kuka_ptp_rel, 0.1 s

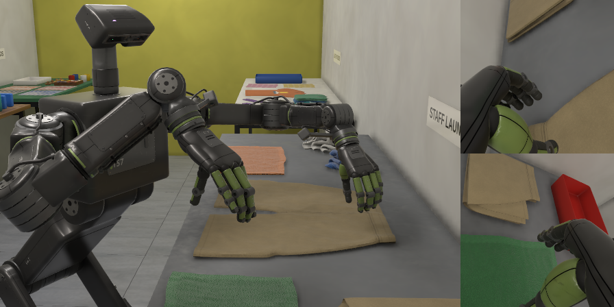R joints 80 42 -49 105 -121 102 -133, 526 -203 224, 0 0 -100, 100 0 0, 96, tips 15 -12 123, 21 106 124, 4 106 125, -13 107 122, -28 104 102. L joints 80 57 -73 89 86 -59 -11, 574 280 103, 8 6 -99, -77 64 -2, 57, tips 15 -11 125, 21 -83 126, 4 -83 125, -12 -84 122, -27 -85 109. Torso joints 326. Base. Camera 1064 -928 539, -56 79 -24, 81 58 -1

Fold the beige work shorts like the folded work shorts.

L: PTP_REL {A1 -0.09, A2 -1.00, A3 -0.61, A4 -4.59, A5 3.75, A6 0.12, A7 -7.48}
L: GRIP(57.2)
